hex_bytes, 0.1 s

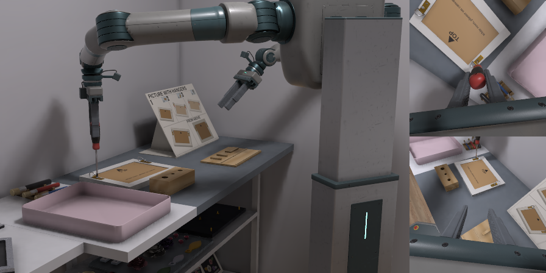R 80 336 2134, -64 71 -29, -41 1 91, 50. L -385 393 1877, 0 100 0, 35 0 -94, 33. Base. Camera 580, 0 21 98, 100 0 0

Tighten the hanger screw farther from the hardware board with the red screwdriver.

8008008008008008009BE8008008008017FF9E7FF3800800800
